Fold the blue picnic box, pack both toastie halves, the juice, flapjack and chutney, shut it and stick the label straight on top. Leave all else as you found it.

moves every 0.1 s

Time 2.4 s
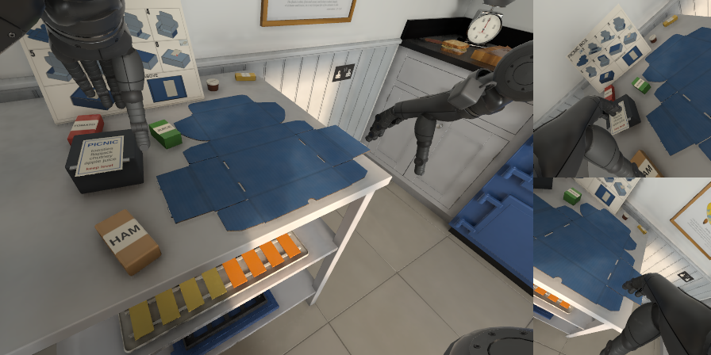C542 R572569354500600500450500587096t515488623i521606624m504606625r487607622l472604602e626517268 L462546330500600500550500414096t515512623i521394624m504394625r487393622l472396602e418537269 E470534

R499499499 L499499499
R500497499 L500497498
R500492498e504502501 L500492498e503494499
R500485498501500500500e507499501 L501485497501500500500e504488497
R500479497e509494503 L501479497e506483496
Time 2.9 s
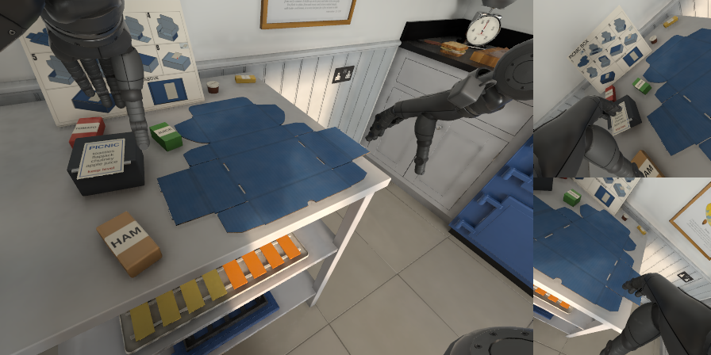C542 R571568355500600500450500586096t515488623i521606624m504606625r487607622l472604602e627519269 L461545330500600500550500414096t515512623i521394624m504394625r487393622l472396602e418537269 E470535

R500475497e508489504 L501475497e508481495
R500471498e507487505 L500471498e510479496
R499471499e506486505 L499472499e510479497
R499474500e505485504 L498474499e508480496
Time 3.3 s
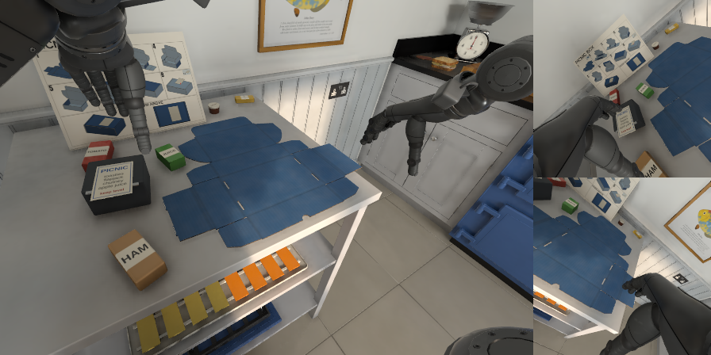C539 R568569359500600500450499586096t515488623i521606624m504606625r487607622l472604602e627523275 L459546335500600501550501414096t515512623i521394624m504394625r487393622l472396602e418539272 E470534

R499476499e505485503 L499477499e507480496
R499477499e504484503 L499477499e506480496
R499476499e504484503 L499477499e507480497
R499478499e503484503 L499478499e506480497
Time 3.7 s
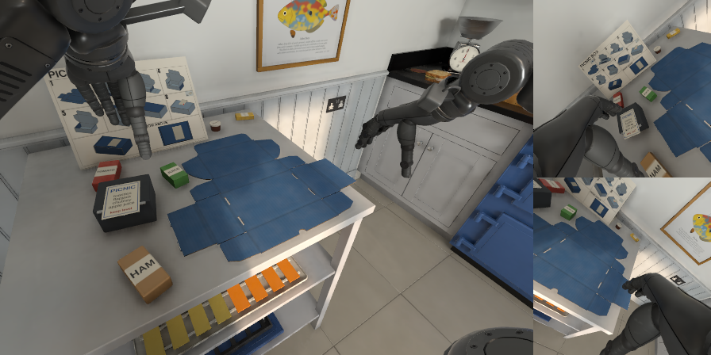C537 R565570364500600500450500586096t515488623i521606624m504606625r487607622l472604602e626529282 L456547339500600500551500414096t515512623i521394624m504394625r487393622l472396602e418542275 E470534

R499478500e503485503 L499480500e506481497
R499478500e503485503 L499479500e506481498
R499476500e503484503 L499476499e507480498
R499476499e502482502 L499476499e506479498
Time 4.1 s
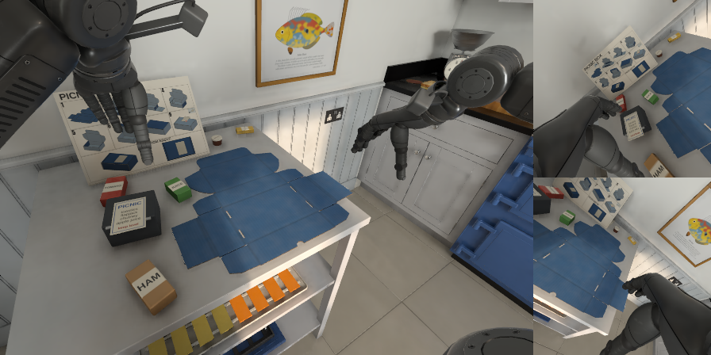C536 R563571367500600500449500586096t515488623i521606624m504606625r487607622l472604602e625531286 L454548342500600500551500414096t515512623i521394624m504394625r487393622l472396602e418543277 E470534

R499477499e502483502 L499478499e505480498
R499478499e502483502 L499479499e505481499
R499477500e501482503 L498478500e506481499
R498478500e501481502 L499478500e506481500
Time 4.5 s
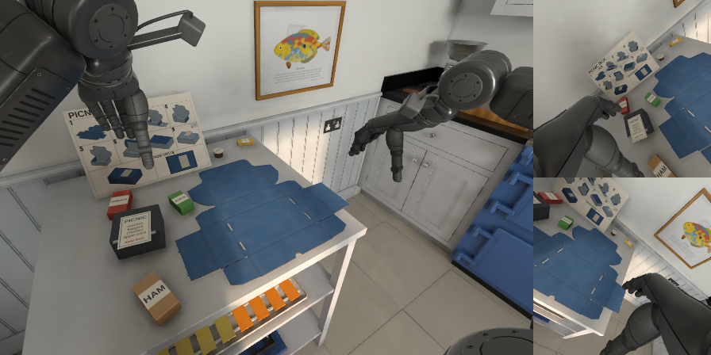C535 R562572370500600500449500586096t515488623i521606624m504606625r487607622l472604602e624535290 L452549345500600501551500414096t515512623i521394624m504394625r487393622l472396602e418546279 E470534

R498479499e501482502 L499480500e506482500
R499477499e501482502 L499478499e506482501
R499476499500500500500e501481502 L499477499e506481501
R499479500e500479502 L499479499e504482501
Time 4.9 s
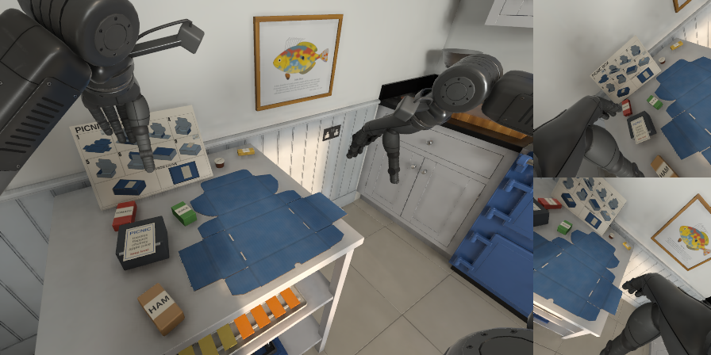C534 R561573372500600500449500586096t515488623i521606624m504606625r487607622l472604602e623537292 L451550347500600500551500414096t515512623i521394624m504394625r487393622l472396602e418549280 E470534

R499484500e500480500 L499485499e502484500
R499490499e500487500 L499490499e501489500
hold
L499498499
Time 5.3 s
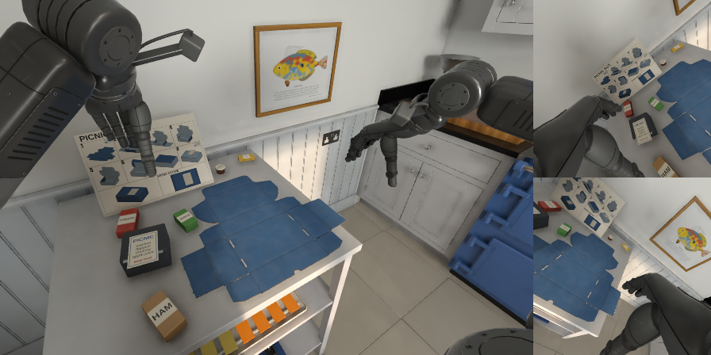C534 R560575372500600500449500586096t515488623i521606624m504606625r487607622l472604602e623537293 L451552348500600500551500414096t515512623i521394624m504394625r487393622l472396602e418550281 E470534

hold
hold
L499498498
hold
B500498500
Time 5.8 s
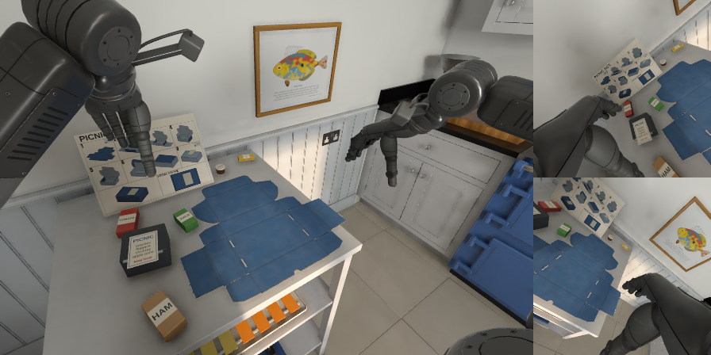C534 R560574372500600500449500586096t515488623i521606624m504606625r487607622l472604602e623537293 L451552348500600500551500414096t515512623i521394624m504394625r487393622l472396602e418550281 E470534

B500493500
B500485501
L502499500499500500500 B500478501
B500472501
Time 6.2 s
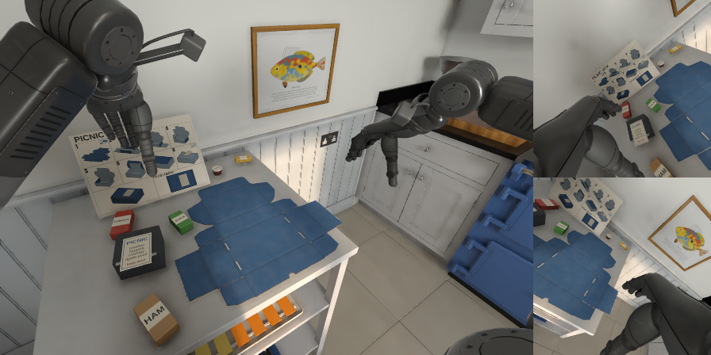C534 R561574373500600500449500586096t515488623i521606624m504606625r487607622l472604602e623537293 L451552348500600500551500414096t515512623i521394624m504394625r487393622l472396602e418550281 E470534

B500466501
B500460501
B500456501
B499452502
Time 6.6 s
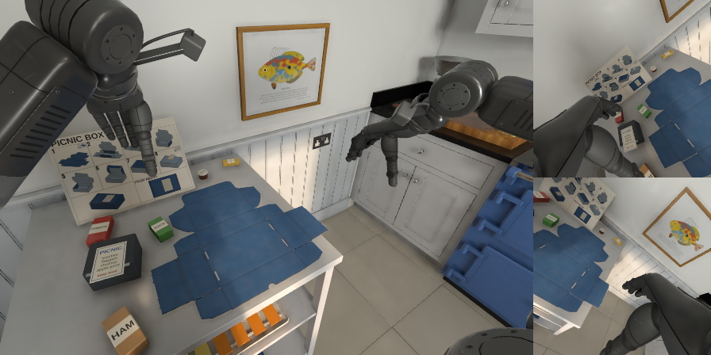C534 R561574372500600500449500586096t515488623i521606624m504606625r487607622l472604602e622537292 L451552348500600500551500414096t515512623i521394624m504394625r487393622l472396602e417550280 E470534

B499448502
B500445502
B500444502
B500443502
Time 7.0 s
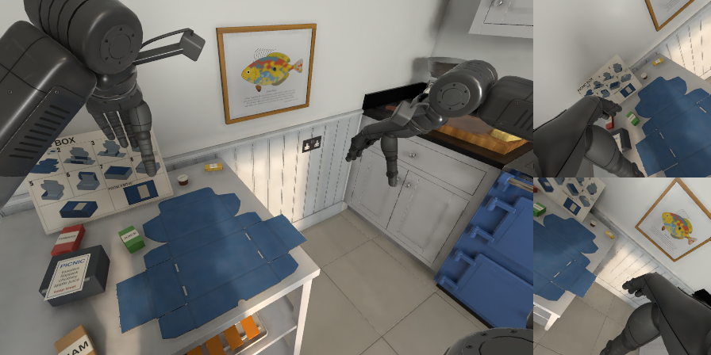C534 R560574372500600500449500586096t515488623i521606624m504606625r487607622l472604602e623537293 L451552348500600500551500414096t515512623i521394624m504394625r487393622l472396602e419550281 E470534

B500443502
B500443502
B499444502
B499447502
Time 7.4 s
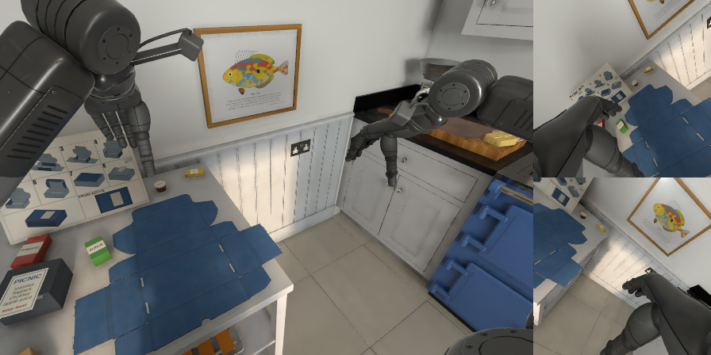C534 R560574372500600500449500586096t515488623i521606624m504606625r487607622l472604602e621537291 L450552347500600500551500414096t515512623i521394624m504394625r487393622l472396602e416550279 E470534

B500451501
B500455501
B500460501
L498499498 B500465502
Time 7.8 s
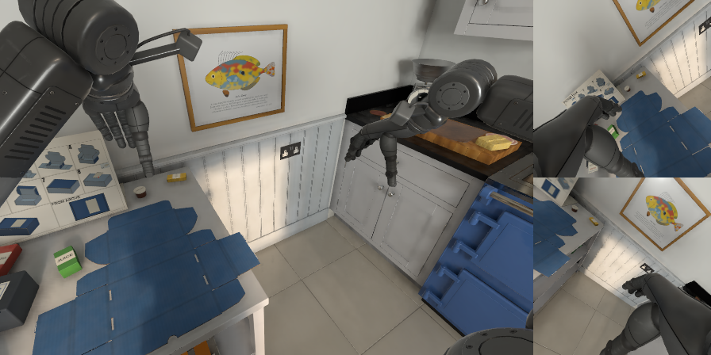C534 R560574372500600500449500586096t515488623i521606624m504606625r487607622l472604602e621537291 L450552347500600500551500414096t515512623i521394624m504394625r487393622l472396602e415550279 E470534

B500471501
B500477501
B500484500
B500491500
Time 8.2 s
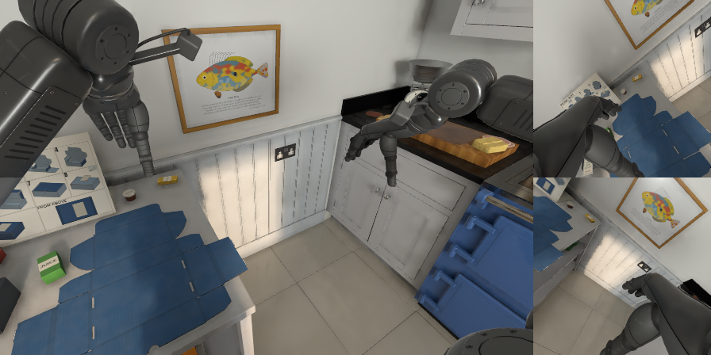C534 R560574372500600500449500586096t515488623i521606624m504606625r487607622l472604602e622537292 L450552347500600499551500414096t515512623i521394624m504394625r487393622l472396602e417550280 E470534

hold
hold
hold
hold
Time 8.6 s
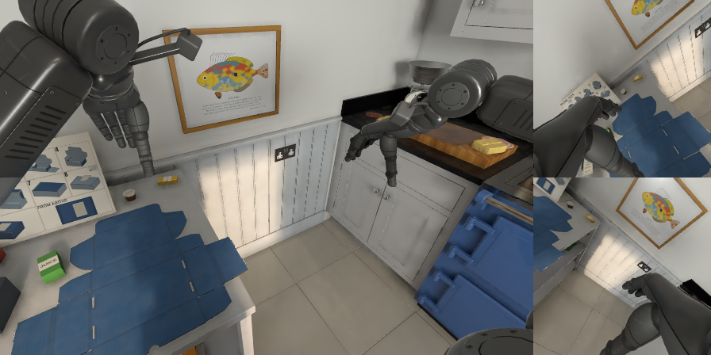C534 R560574372500600500449500586096t515488623i521606624m504606625r487607622l472604602e624537293 L450552347500600500551500414096t515512623i521394624m504394625r487393622l472396602e418550281 E470534

hold
hold
hold
hold
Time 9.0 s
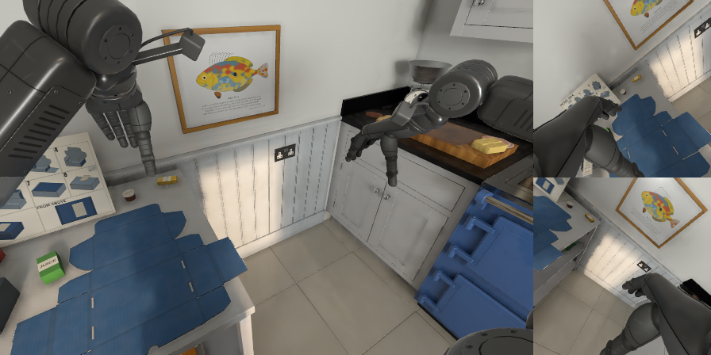C534 R560574372500600500449500586096t515488623i521606624m504606625r487607622l472604602e623537293 L451552348500600500551500414096t515512623i521394624m504394625r487393622l472396602e418550281 E470534

hold
hold
hold
E506503
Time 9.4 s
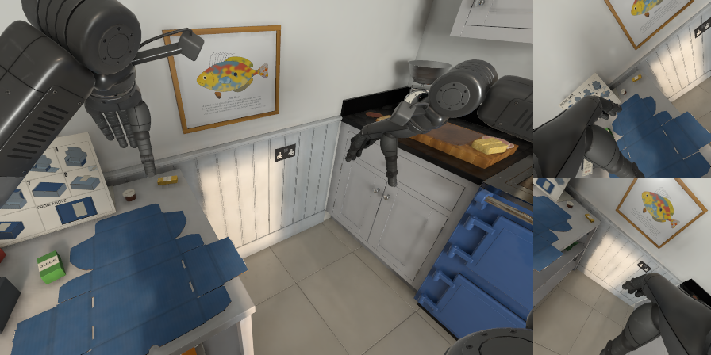C534 R560574372500600500449500586096t515488623i521606624m504606625r487607622l472604602e623537293 L451552347500600500551500414096t515512623i521394624m504394625r487393622l472396602e418550281 E470534

E527513
E558529
E588545
E604553
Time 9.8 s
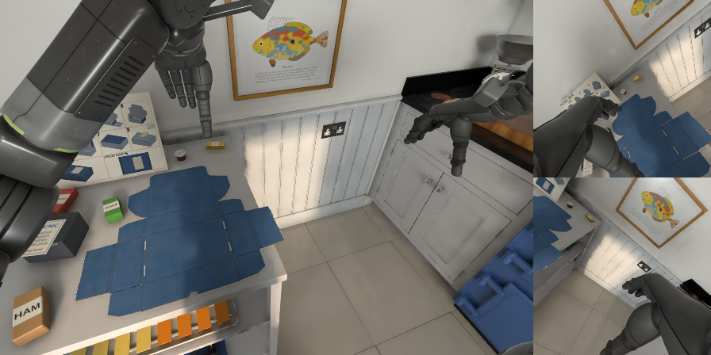C541 R594572355500600500473500596096t515488623i521606624m504606625r487607622l472604602e635535262 L482549358500600500528500404096t515512623i521394624m504394625r487393622l472396602e433548302 E485542

E599550
E573537
hold
hold
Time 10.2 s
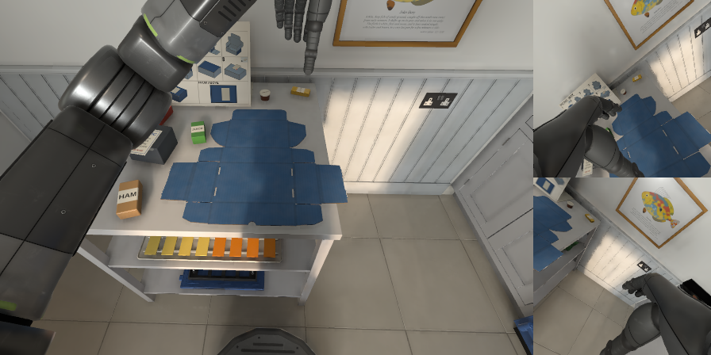C550 R626569324500600500503500600096t515488623i521606624m504606625r487607622l472604602e638532224 L520547361500600500497500400096t515512623i521394624m504394625r487393622l472396602e458545322 E502551

hold
hold
hold
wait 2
R485511511499500500500t500505501i500495501m500494500r500495500l500496502 L485515505499500500500t500495501i500505501m500506500r500506500l500504502e480505502
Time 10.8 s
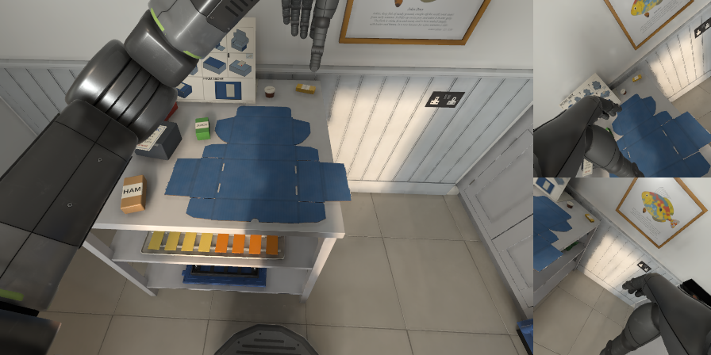C550 R627569323500600500504500600096t515488623i521605624m504606625r487606622l472604602e638532222 L522547361500600500496500400096t515512623i521395624m504394625r487393622l472396602e458545323 E503551

R472524523498500500500t500511501i500489501m500489500r500489500l500492504 L471532511498500500500t500489501i500511501m500511500r500511500l500508504e461506504
R462533531497500500500t500511501i500488501m500488500r500488500e512552549 L461543516497500500500t500489501i500512501m500512500r500512500e447508502
R462531533497500500500t500512500i500488500m500488500r500488500l500495502e507569556 L461543516497500500500t500488500i500512500m500512500r500512500l500505502e449505498
R463534532497500500500t500511500i500490500m500488500r500488500l501494503e497577560 L462545515497500500500t500489500i500510500m500512500r500512500l501506503e456514498
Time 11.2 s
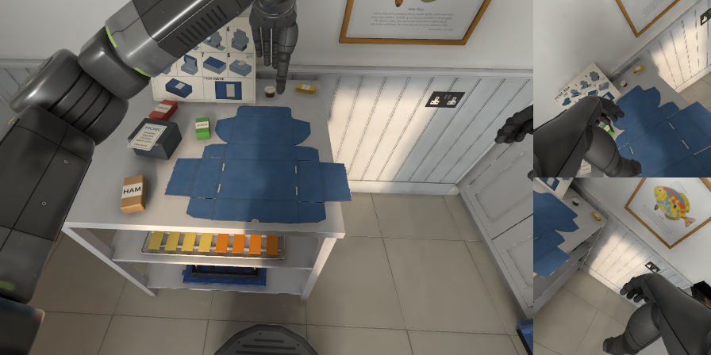C550 R614582335499600496504504600072t515503624i521590626m504591625r488591622l472596606e642550239 L508564367499600496496496400072t515497624i521410626m504409625r488409622l472404606e441548323 E503551

R465530530498500500500t500511500i500495500m500497500r500494500l501493503e488565556 L464542513497500500500t500489500i500505500m500503500r500506500l501507503e464520495
R464531529498500500500t500502500i500499500m500499500r500499500l500492502e483550550 L464541513497500500500t500498500i500501500m500501500r500501500l500508502
R463531529497500500500t500504500i500498500m500498500r500498500 L463541513497500500500t500496500i500502500m500502500r500502500
R462531530497500499500t501518498i500490499m500493499r500498500l500498500 L462542514497500500500t501482498i500510499m500507499r500502500l500502500
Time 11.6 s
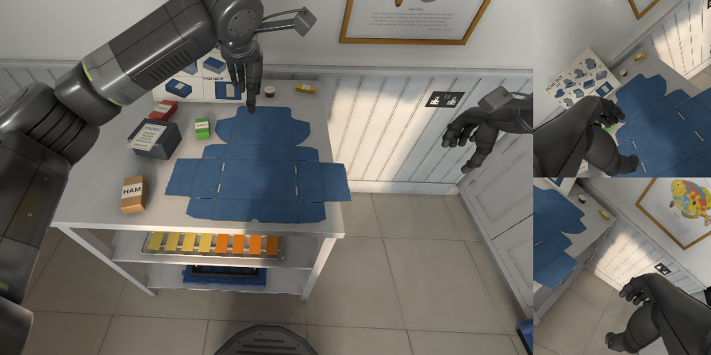C550 R600595347499600492504508600060t515510624i521585626m504586625r488586622l472587609e635572260 L494581372499600492496492400060t515490624i521415626m504414625r488414622l472413609e427557320 E503551

R463530530498500499500t500501500i500499500m500498500 L463542514497500500500t500499500i500501500m500502500
R464531529498500500500t500495500i500502500m500500501 L464542514498500500500t500505500i500498500m500500501
R465532529498500500500i500504500m500501500 L464542513498500500500i500496500m500499500
R465531529498500500500 L464542513498500500500
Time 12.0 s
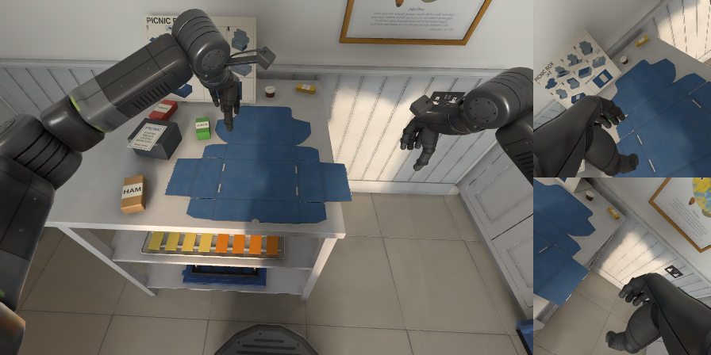C550 R586608358499599488504512599059t515510624i521584625m504584625r488585622l472587609e625583274 L480598378499599488496488401059t515490624i521416625m504416625r488415622l473413609e417566315 E503551

R464532529498499500500 L463542514497499500500
R463531529498500500500 L463542514
R463531529498500500500 L463542514498500500500
R464531530498500500500 L463542513498500500500
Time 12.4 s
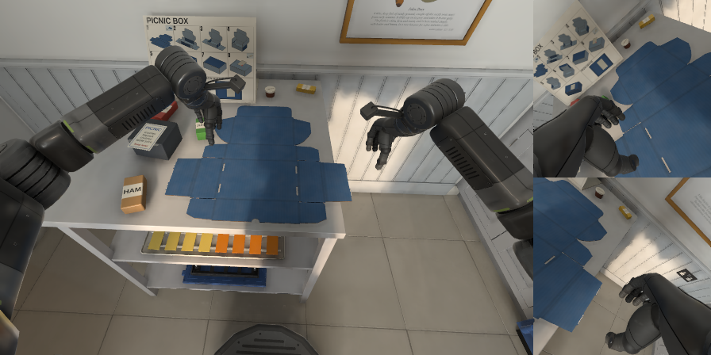C550 R574619368499599485504515599060t515509624i521584625m504584625r488585622l472587609e613589286 L468613383499599485497485401060t515491624i521416625m504416625r488415622l473413609e411573310 E503551

R464532530498500500500 L463542514497500500500
R465532530498500500500 L464542514498500500500
R465531529498500500500 L464541514498500500500
R465531529498500500500 L464541513498500500500
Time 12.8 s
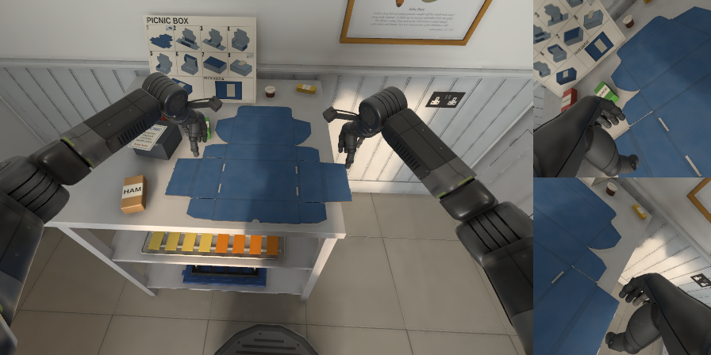C550 R560632380499598481504519598060t515509624i521584625m504584625r488585622l472587609e597593297 L453630388499598481496481402060t515491624i521416625m504416625r488415622l473413609e409579307 E503551

R467529527498500500500 L467539513498500500500
R479519518 L478526508
R492507507
hold
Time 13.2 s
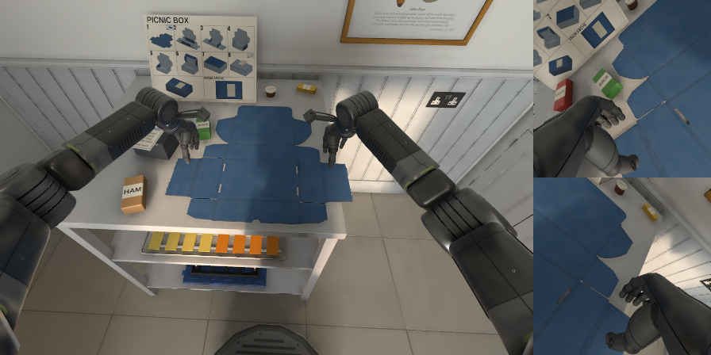C551 R551641388500598478504522598060t515509624i521584625m504584625r488585622l472587609e585592303 L444641392500598479496479402060t515491624i521416625m504416625r488415622l473413609e411582306 E503551

hold
hold
hold
hold
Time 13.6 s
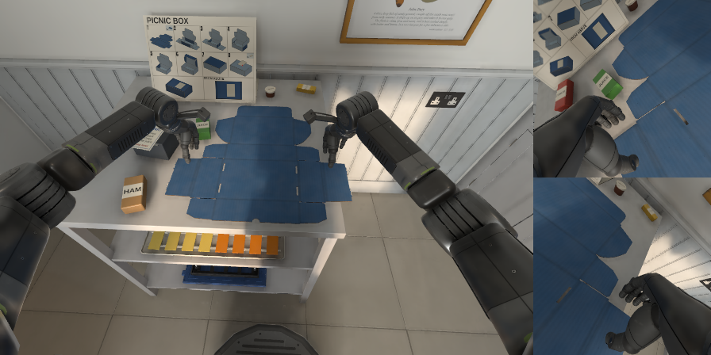C550 R551641388499598479504521598060t515509624i521584625m504584625r488585622l472587609e585592303 L444641392499598479496479402060t515491624i521416625m504416625r488415622l473413609e410582306 E503551

hold
hold
L501497498
hold
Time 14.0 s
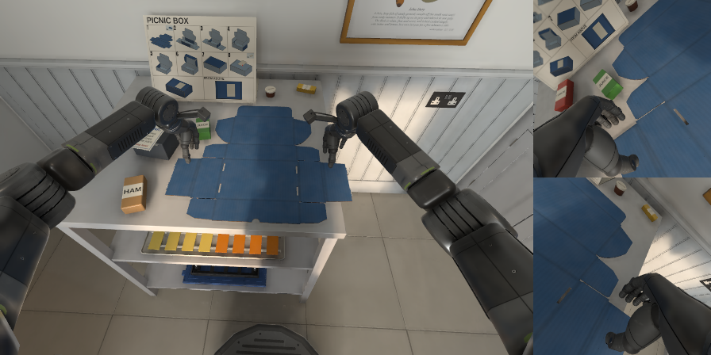C550 R551641388499598479504521598060t515509624i521584625m504584625r488585622l472587609e585592303 L444641392499598479496479402060t515491624i521416625m504416625r488415622l473413609e410582306 E503551

hold
hold
R501507499 L501507499
R502514498 L501514499
R502517498 L501517498499499500500
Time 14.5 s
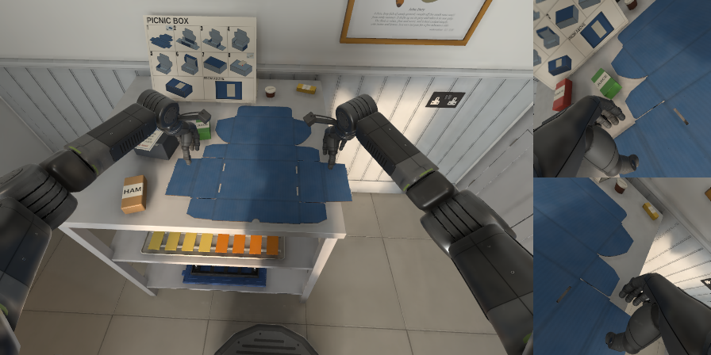C550 R551642388499598479504521598060t515509624i521584625m504584625r488585622l472587609e585593302 L444642392499598479496479402060t515491624i521416625m504416625r488415622l473413609e411583306 E503551

R501514498501500500500 L501514498
R501511498 L501512498
R500509498 L500510498
R500505499 L500505498
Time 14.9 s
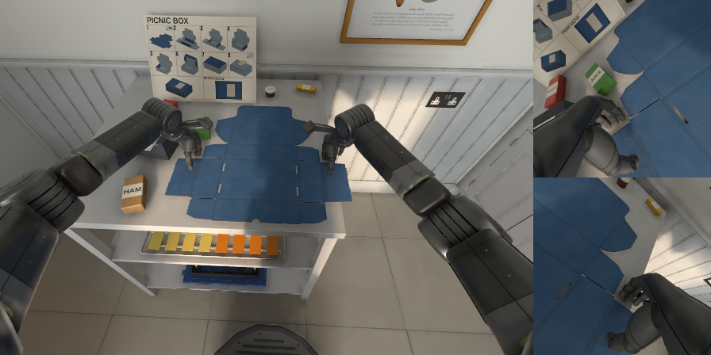C550 R551648388499598480504520598059t515509624i521584625m504584625r488585622l472587609e584595301 L445648392500598479497479402059t515491624i521416625m504416625r488415622l473413609e413585306 E503551

hold
hold
hold
R501501491 L501502491
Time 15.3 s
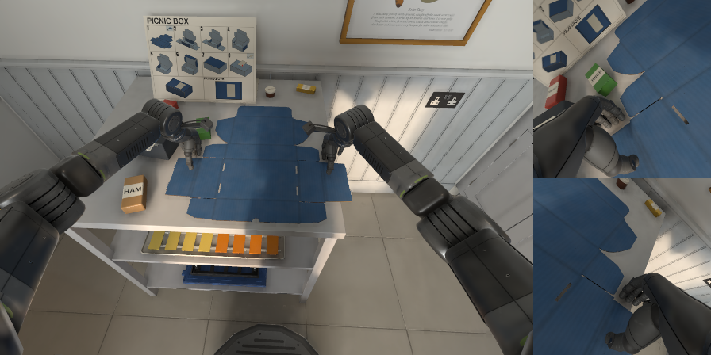C550 R551648388499598481504519598059t515509624i521583625m504584625r488585622l472587609e584595302 L445648392500598480497480402059t515491624i521417625m504416625r488415622l473413609e413585306 E503551

R503500484i501502501 L502501483
R505500476i501501501e520507486 L504501475i501500501e483501489
R508501472 L507501471
R509501469i500498500 L508501469
